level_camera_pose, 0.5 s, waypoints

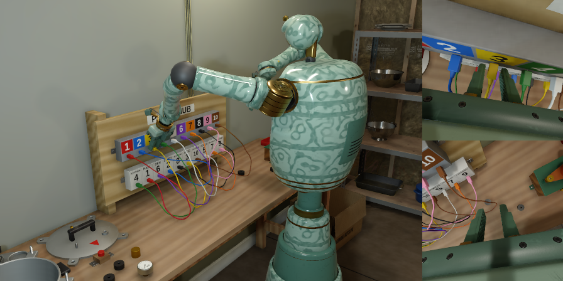R 204 457 1875, -23 92 32, 82 0 58, 26. L -253 546 1572, -41 84 36, 64 -1 77, 26. Base. Camera 818, -1 32 95, 100 2 0
R551614719477592532582500558026 L437636643459584536564499577026 B500500500

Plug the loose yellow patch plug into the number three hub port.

L442630638459584536564499577026 B501500499
